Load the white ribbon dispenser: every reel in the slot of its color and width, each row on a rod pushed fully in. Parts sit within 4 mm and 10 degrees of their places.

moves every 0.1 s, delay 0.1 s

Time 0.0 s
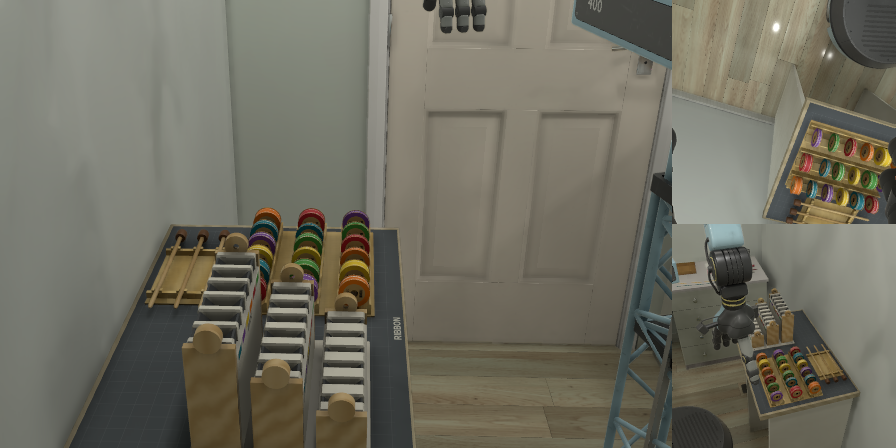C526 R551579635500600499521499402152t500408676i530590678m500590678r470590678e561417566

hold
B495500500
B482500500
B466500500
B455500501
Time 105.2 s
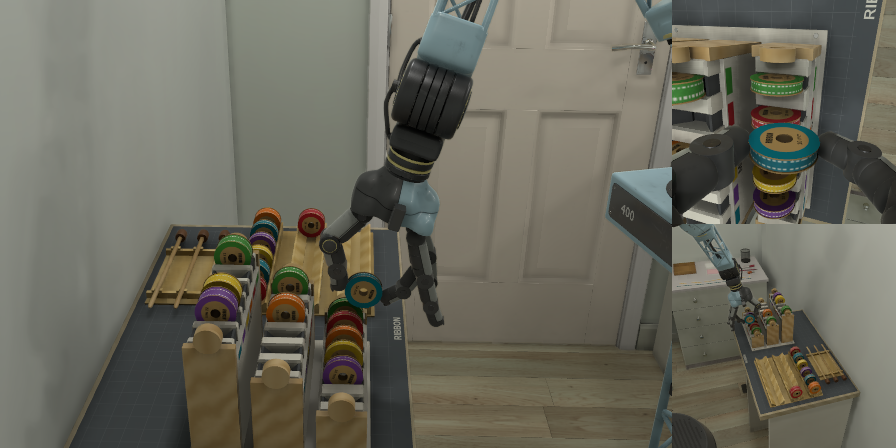C526 R510643490472596502596528494046t500464676i530594676m500534678r470602674e579490551

R498500444500499504500e481504466
R499500444500499504500e481506466
R498501446500499505500e480508468
R496508457500499504500
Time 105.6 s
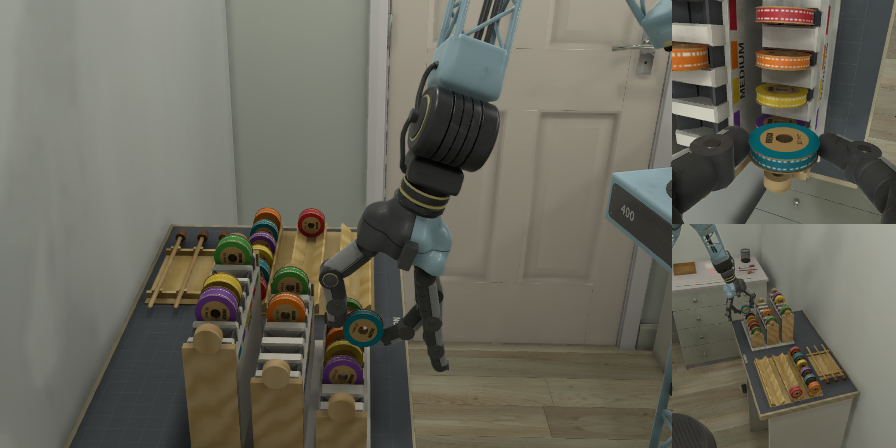C526 R509643467466594502594534495046t500464676i530594676m500534678r470602674e571492537

R493516471
R492519486499500501500
R493515497
R496508501
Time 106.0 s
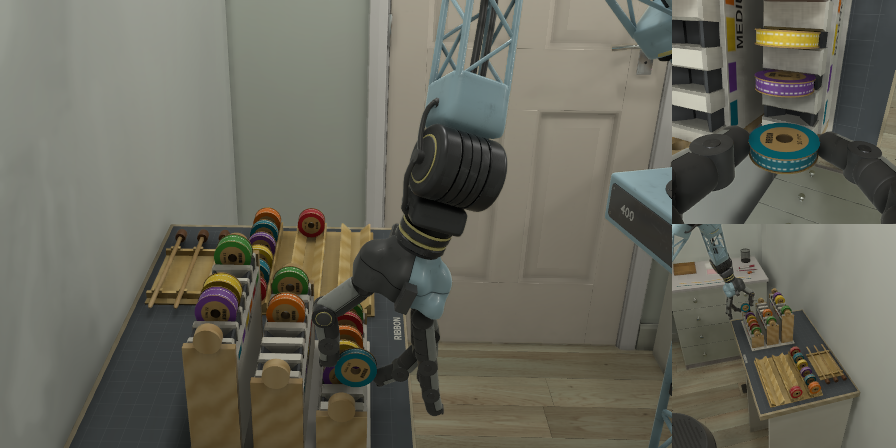C526 R506649456463593502593537496046t500464676i530594676m500534678r470602674e561498527

hold
hold
hold
hold
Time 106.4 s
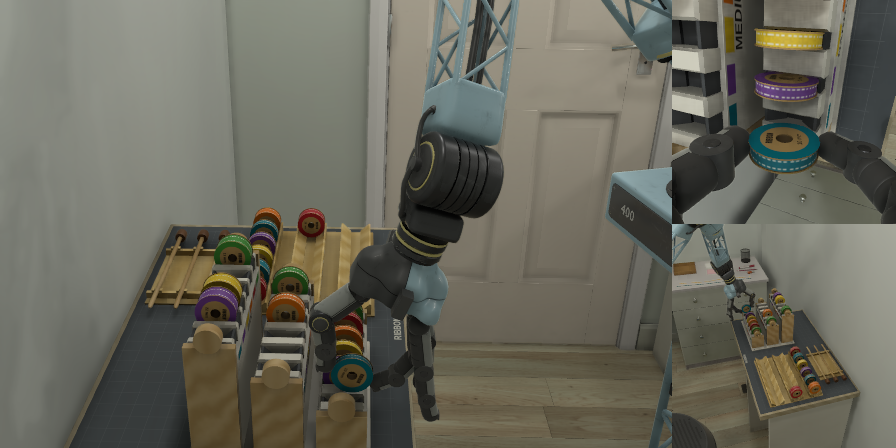C526 R505650456463593502593537496046t500464676i530594676m500534678r470602674e559500527

R499504501
R498508501
R496512501
R495513500
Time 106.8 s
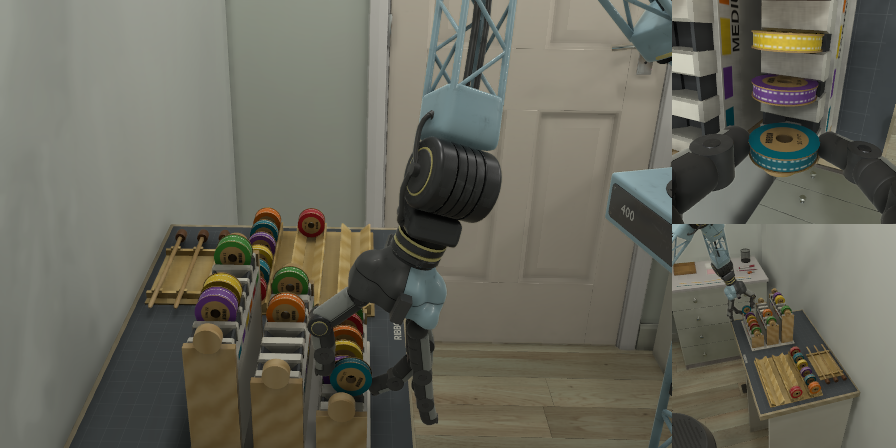C526 R505652457463593502593537496046t500464676i530594676m500534678r470602674e558501527

R496512500
R496509500t500506499m500491498r500505497
R497505501t500502500m500497500r500502499
R499503500t500499500m500501500r500501500e496504502
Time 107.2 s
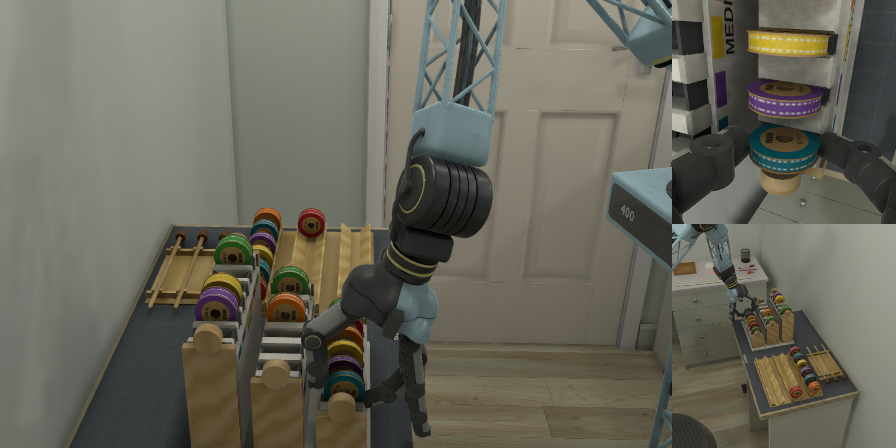C526 R503657457463593502593537496047t500464676i530594676m500534678r470603673e554504526

Rr500499501
Rt500499500
Rt500499500m500501500
Rt500498500i500506497m500502500r500504498
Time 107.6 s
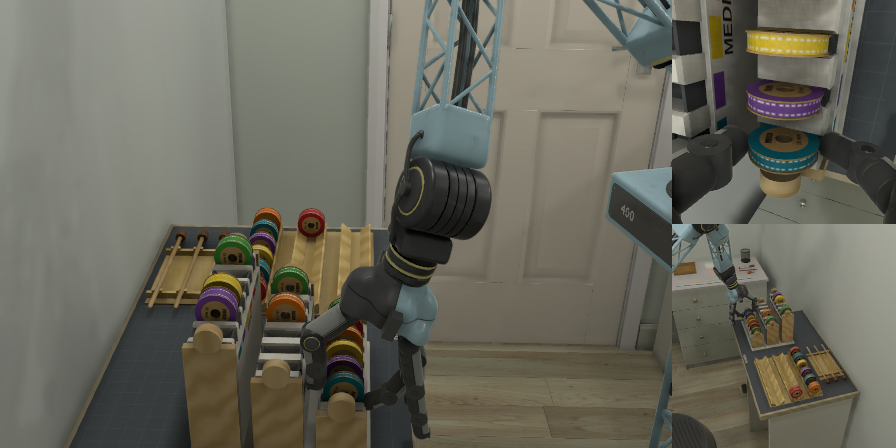C526 R503658457463593502593537496050t500462676i530594676m500536678r470602674e553505526

R500499501t500498500
R503493500t500498500m500502500
R506485502t500499500m500501500
R510475510i500511494r500508494
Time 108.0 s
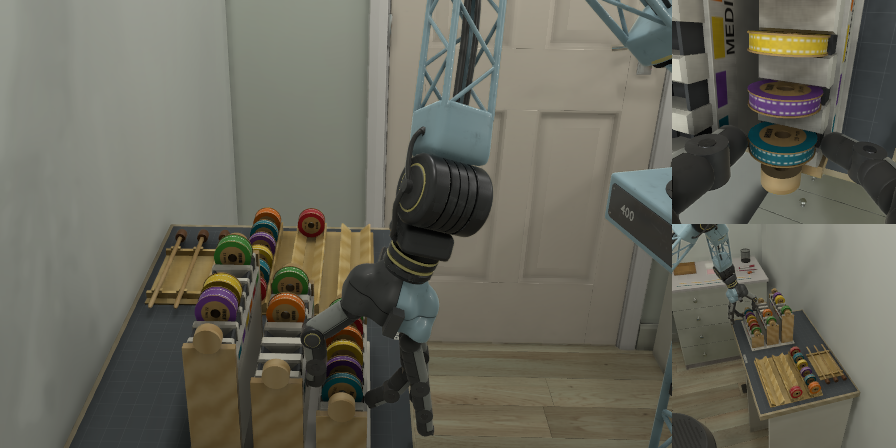C526 R503656457463593502593537496054t500460676i530600674m500538678r470606671e554504527

R513470521500500499500t500499500i500515491m500501500r500512491e532475517
R510479537500500497500i500516490r500512491e530479527
R505493551500500496500i500514490r500511491e524487532
R501500557500500495500t500499500i500510492r500508494e521492535
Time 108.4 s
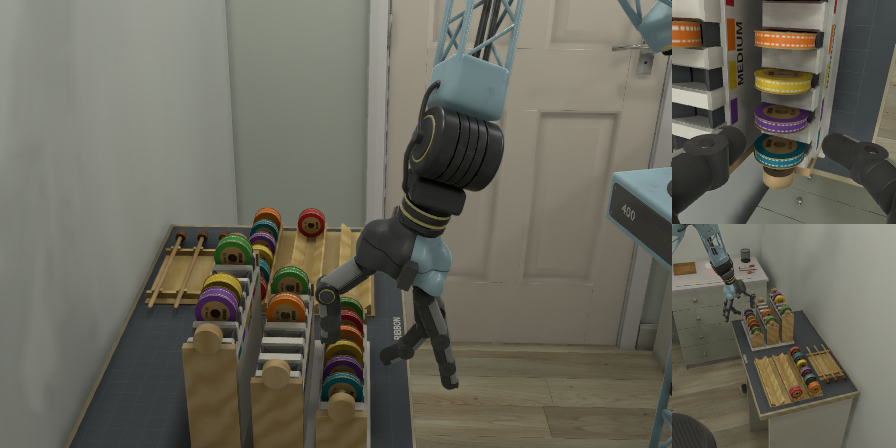C526 R508646468465594502594535496056t500460676i530616664m500539678r470618663e566495533

R502500558500500495500i500507494e520494535
R502500558500500495500r500503498e520496535
R501501558500500495500r500501499e519498535
R501501557500500496500e519500536
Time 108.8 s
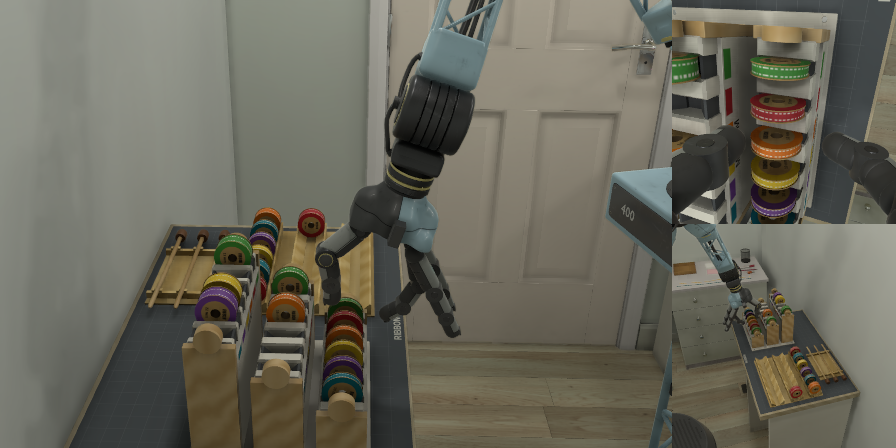C526 R509647492472596501596528496056t500459676i530624657m500539678r470625657e575492548

R501500557500500496500r500501499e519502537
R501500557500500496500r500503497e518505538
R499501557500501495500e517508539
R495502557501501495500e513512539
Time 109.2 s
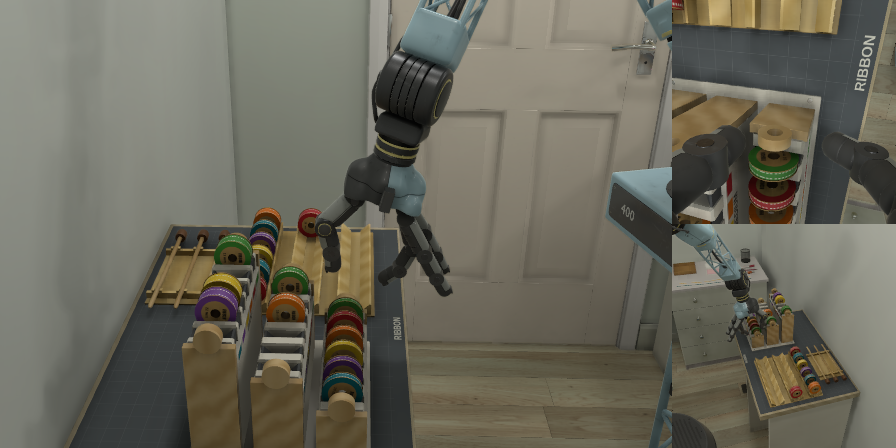C526 R509647516477597501597523496056t500459676i530624657m500539678r470622659e583493564

R491504557501500496500e510516540
R488505556500500496500
R486505555500500496500
R485505555500500496500
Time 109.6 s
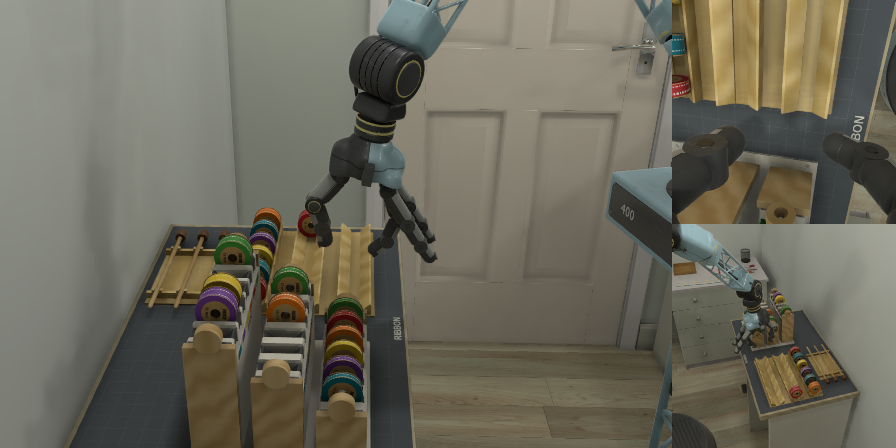C526 R505648540484599500599516496056t500459676i530624657m500539678r470622659e588499581

R485505554501501496500
R485506555501501496500
R485505555501500496500e503525529
R485505555500500496500
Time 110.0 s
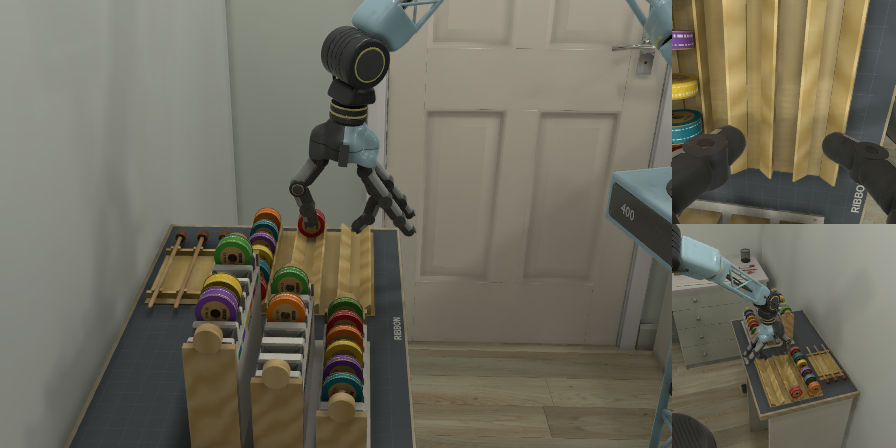C526 R499650563490600500599510496056t500459676i530624657m500539678r470622659e590508594

R486505555500500496500
R485505554501501496500
R485506553501501496500
R487512550501500496500
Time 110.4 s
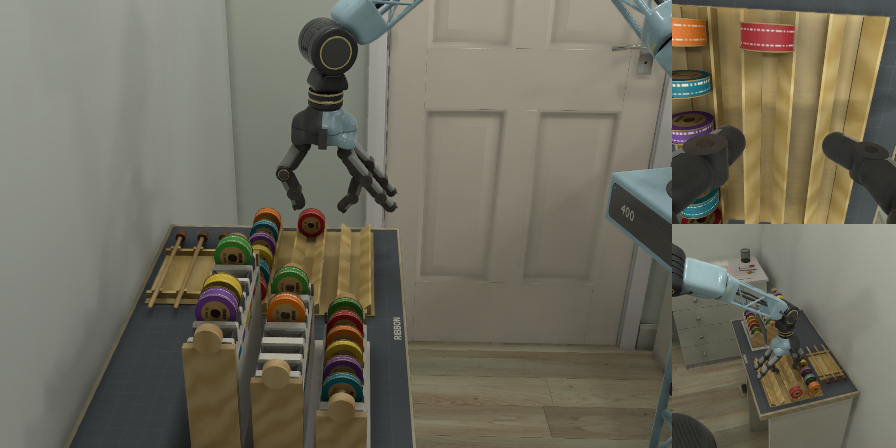C526 R493653586497600500600503496056t500459676i530624657m500539678r470622659e590519606

R489518542500500497500e492528517
R493520526
R497518511
R499510501
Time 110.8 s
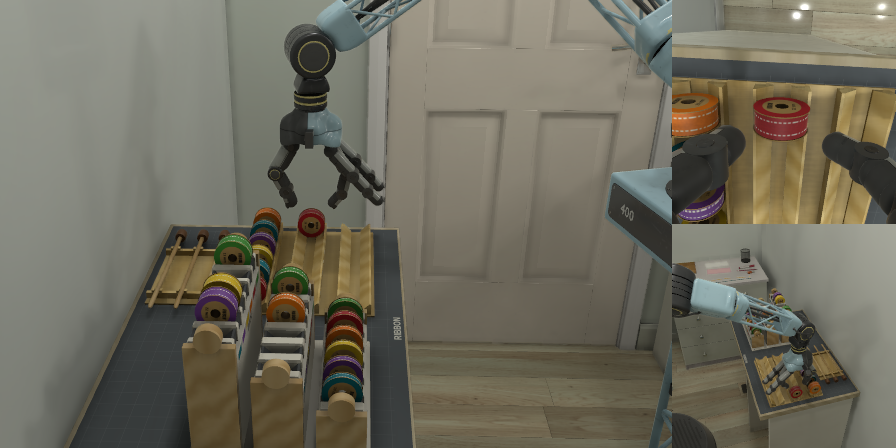C526 R489660602501600499600499496056t500459676i530624657m500539678r470622659e588530613

R499503499
R500500500501500500500
hold
R500501499
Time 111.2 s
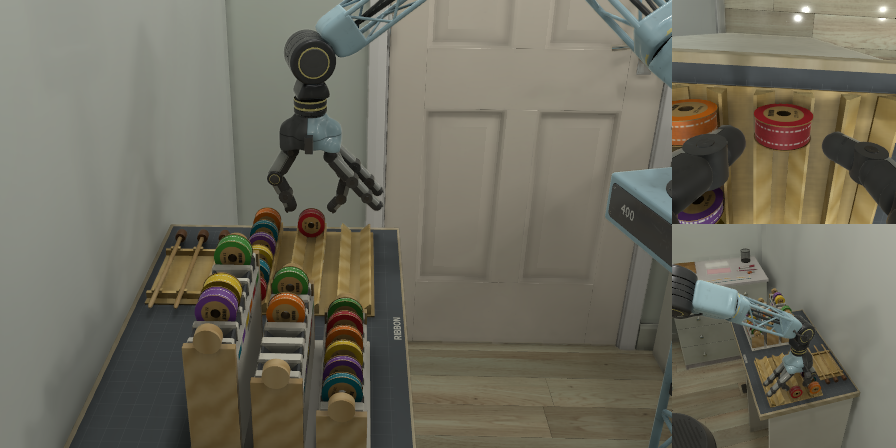C526 R489662602501600500600499496056t500459676i530624657m500539678r470622659e586531613

R500504500
R500509500
R500514499
R500518499t500502500m500498500r500503498
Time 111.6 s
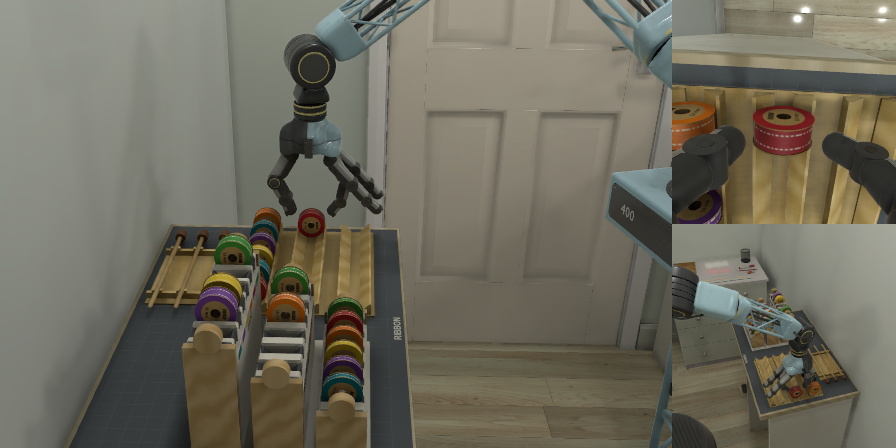C526 R489664601501600500600499496056t500459676i530624657m500539678r470622659e586532613

R500516500t500505500m500495500
R500511500
R500505500t500501500m500499500
Rt500505499i500498502m500492498r500498502
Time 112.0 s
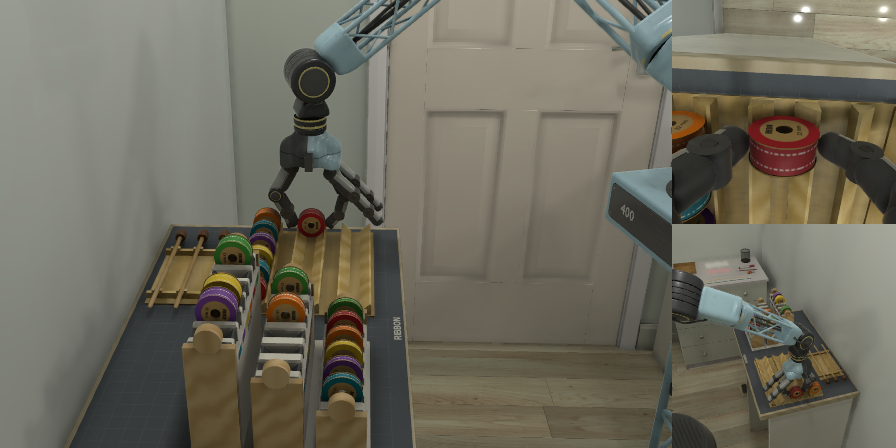C526 R489670601501600500600499496049t500462676i530624657m500535678r470624657e583535614

Rt500511497i500493506m500483495r500493506
Rt500517496m500475493
R500499499t500515496i500492506m500478494r500492506
R500493499t500515496i500492506r500492506
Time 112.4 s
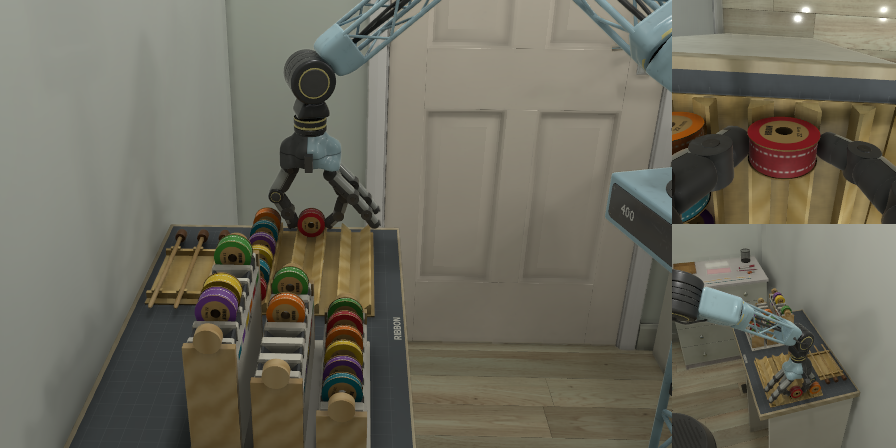C526 R489670601501600500600499496046t500464675i530618662m500533677r470618662e583536614

R500484499t500514497i500492506m500480495r500492506
R500469499t500513497i500492505m500481495r500492505e511485497
R499458496t500512497i500492505m500482495r500492505e513480494
R495457482i500492505m500483496r500492505e506478488
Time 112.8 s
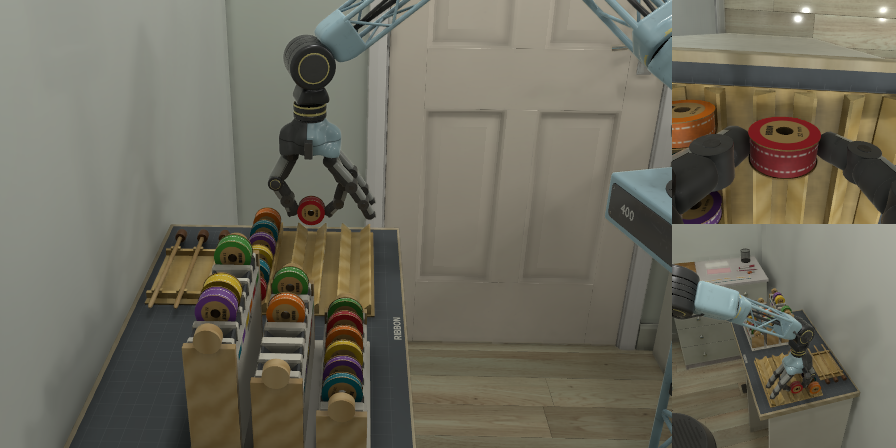C526 R488661601500600500600500496046t500464675i530608669m500533678r470608669e585532613

R490463467t500511498i500492505r500492505e497479483
R486470456r500493504e490482480
R485474453m500484496e487485479
R485477452t500510498e485488479
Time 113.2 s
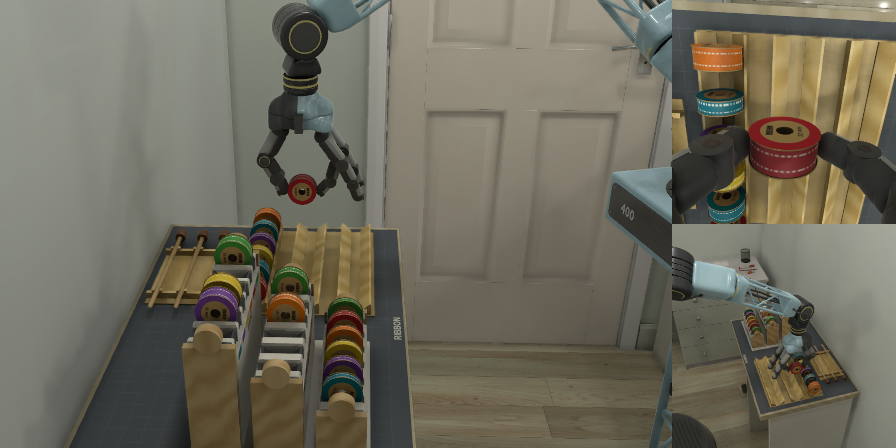C526 R485647589500600501600500496046t500464675i530601674m500533678r470601674e585523606

R484477452m500485496r500498501e485489479
R485477452
R485477451t500509498m500486497
R485477451r500499500
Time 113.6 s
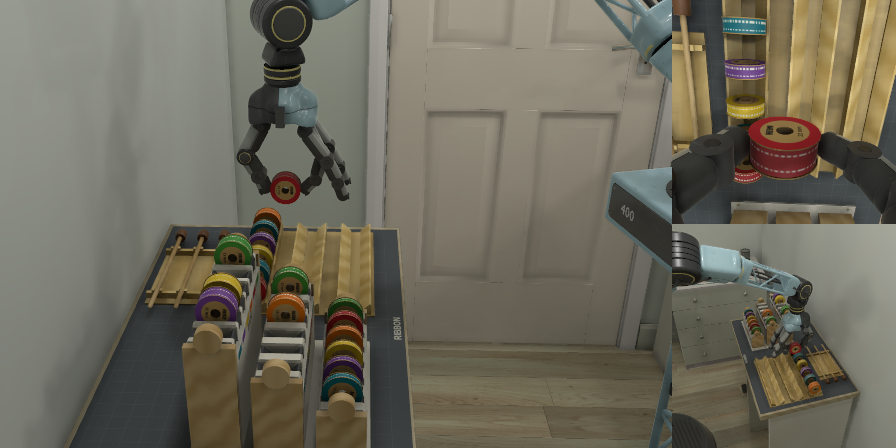C526 R478636567501600501600499496046t500464676i530600675m500534678r470598675e579518597

R484477451
R485476452
R485477452r500498501e484496479
R485478451
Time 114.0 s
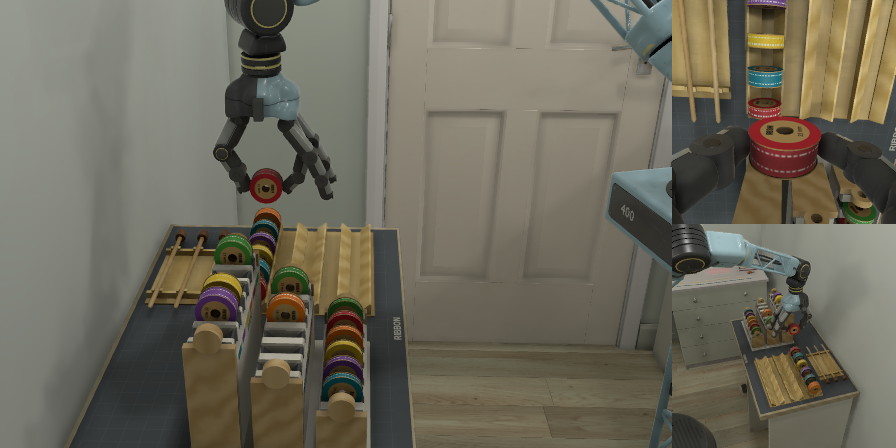C526 R472628549501600501600499496046t500464676i530600675m500534678r470597676e572514586

R485478451
R487481449
R490485448
R493491447
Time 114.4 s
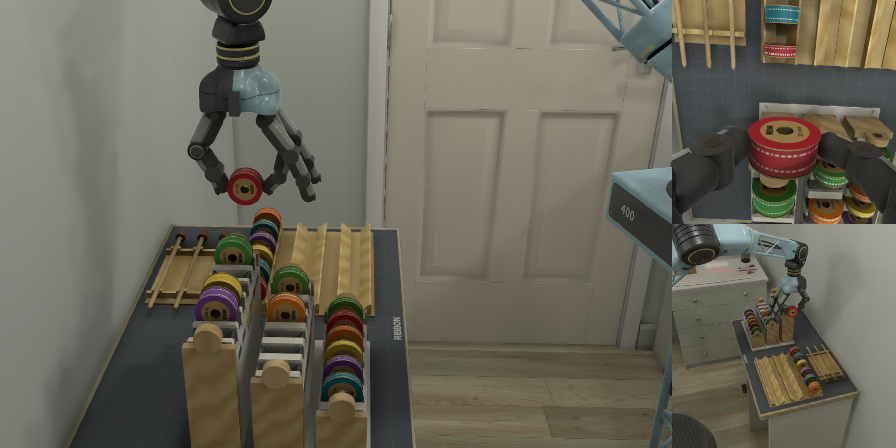C526 R466619528501600501600499496046t500464676i530600675m500534678r470595677e564513576

R495495445e483502476
R497498444e482504476
R498502448
R499511462
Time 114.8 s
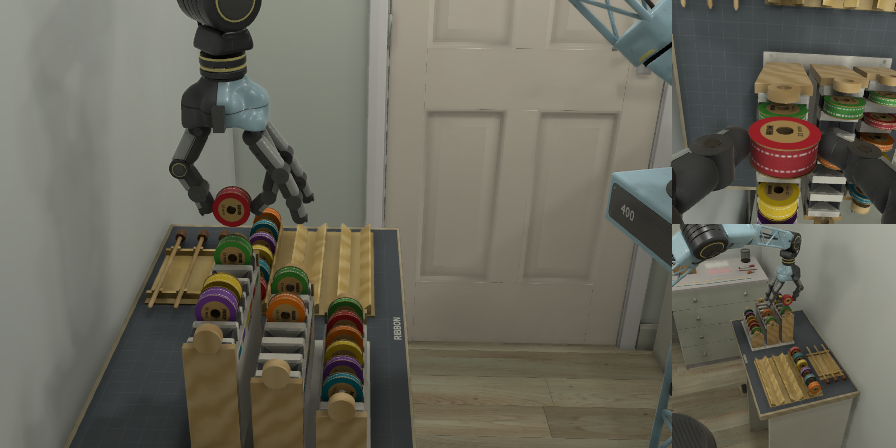C526 R464616505501600501600499496046t500464676i530600675m500534678r470595677e557513564

R499521478
R499523493
R500518499499500501500
R501509500
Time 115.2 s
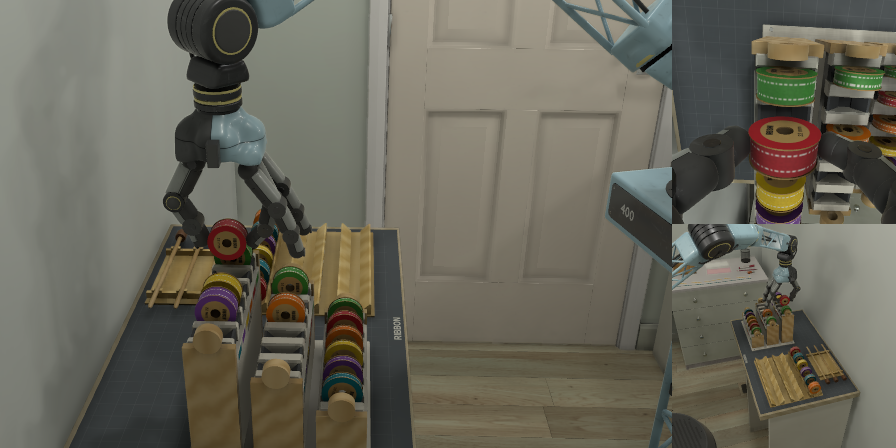C526 R463624494501600501600499496046t500464676i530599675m500534678r470595677e551516558

hold
hold
hold
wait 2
R500504500
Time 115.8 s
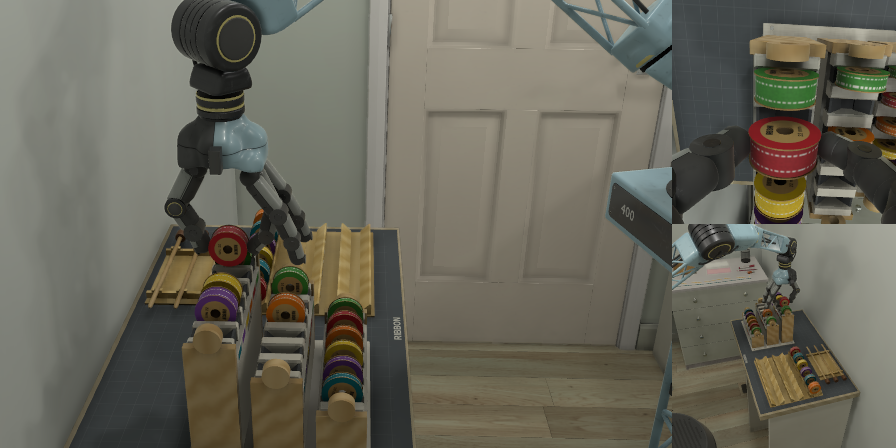C526 R464625494500600500600500496046t500464676i530599675m500534678r470595677e551517559

R500509499
R500513499
R500515500
R500513500
